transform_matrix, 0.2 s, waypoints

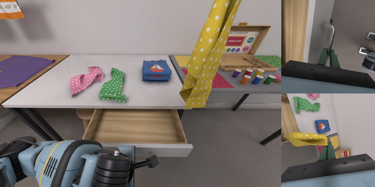R 541 -203 1269, 73 17 -66, 67 1 74, 2. L 387 31 714, 40 -14 -91, -91 1 -41, 12. Base. Head 0 40. Camera 241 0 1176, 77 0 -64, 0 -100 0
right matrix: -0.134 0.669 0.731 0.541 0.985 0.008 0.172 -0.203 0.109 0.744 -0.660 1.269; gripper: 0.002
left matrix: -0.067 -0.913 0.402 0.387 -0.991 0.012 -0.137 0.031 0.120 -0.408 -0.905 0.714; gripper: 0.012
base: 0.000 0.000 0.000
head: 0.000 0.697

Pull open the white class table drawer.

right matrix: -0.134 0.667 0.733 0.541 0.985 0.008 0.173 -0.203 0.110 0.745 -0.658 1.269; gripper: 0.000
left matrix: -0.080 -0.926 0.368 0.378 -0.990 0.032 -0.136 0.030 0.114 -0.375 -0.920 0.711; gripper: 0.007
head: 0.000 0.694
